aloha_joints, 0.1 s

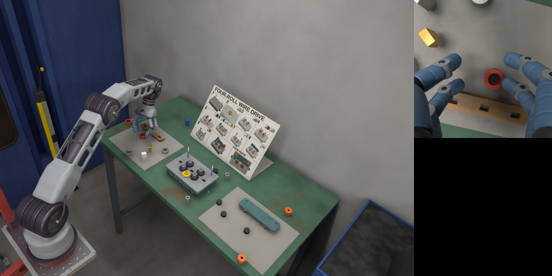R joints -20 55 54 2 90 -85, 906 236 63, -32 -8 -94, -25 97 0, 51, tips 19 -33 146, 18 33 147, -18 34 147, -18 -34 147. Torso joints 378. Base. Camera 125 -819 1156, 59 48 -65, 69 -72 9
[-0.355, 0.961, 0.941, 0.033, 1.575, -1.476, 0.40, 0.019, -0.033, 0.146, 0.018, 0.033, 0.147, -0.018, 0.034, 0.147, -0.018, -0.034, 0.147, 0.378, 0.000, 0.000, 0.000]

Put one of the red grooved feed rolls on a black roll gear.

[-0.374, 0.992, 0.919, 0.044, 1.573, -1.460, 0.41, 0.019, -0.034, 0.146, 0.018, 0.033, 0.147, -0.018, 0.034, 0.147, -0.018, -0.034, 0.147, 0.378, 0.000, 0.000, 0.000]
